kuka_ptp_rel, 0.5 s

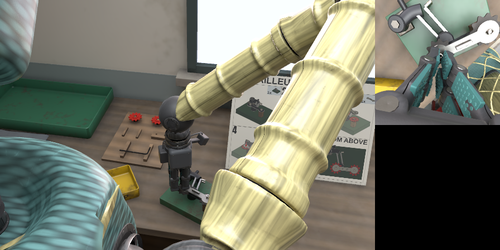R joints 123 28 38 126 -83 -46 -28, 564 -109 97, 0 0 -100, -94 -35 0, 6. Torso joints 661. Camera -182 -251 897, 77 12 -62, 15 -99 -1

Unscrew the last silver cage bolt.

PTP_REL {A1 -0.95, A2 2.68, A3 1.21, A4 1.33, A5 -2.36, A6 -2.13, A7 -54.13}
GRIP(0.0)
